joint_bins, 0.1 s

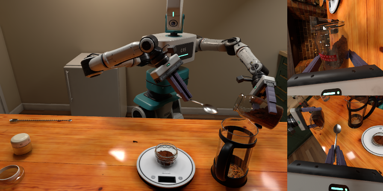R joints 126 90 -99 117 -77 75 37, 454 -352 164, 54 32 -78, -2 -92 -38, 10. L joints 100 -6 -117 43 -24 20 -124, 703 -195 113, 48 -76 -44, -37 28 -88, 96. Torso joints 360. Camera 900 -990 524, -67 61 -42, 67 74 0

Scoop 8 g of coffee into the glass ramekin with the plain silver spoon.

128 117 130 126 128 135 124 0 128 128 128 128 128 128 128 170 128
